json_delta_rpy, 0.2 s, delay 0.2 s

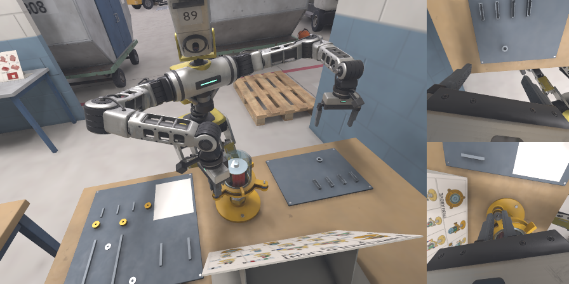R 468 -193 154, 0 0 -100, -100 -2 0, 19. L 466 347 179, 0 0 -100, -62 -79 0, 110. Base. Camera 850 -358 676, -71 33 -63, 49 87 -10

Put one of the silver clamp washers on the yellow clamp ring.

{"right": {"position": {"x": 0.5, "y": -1.0, "z": -3.7}, "grip": 0.00}}
